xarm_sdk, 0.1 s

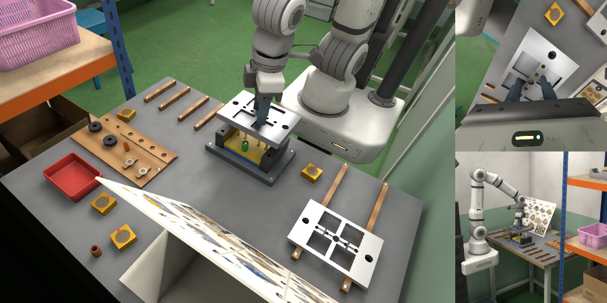R 395 -58 139, 0 0 -100, 77 64 0, 38. Camera 850 153 545, -57 -36 -74, -58 81 6
arm.set_servo_cartesian([394.7, -57.5, 138.5, -179.9, 0.0, 129.7])
arm.set_gripper_position(294)

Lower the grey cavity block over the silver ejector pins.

arm.set_servo_cartesian([395.4, -63.1, 144.3, -179.9, 0.1, 129.6])
arm.set_gripper_position(1)
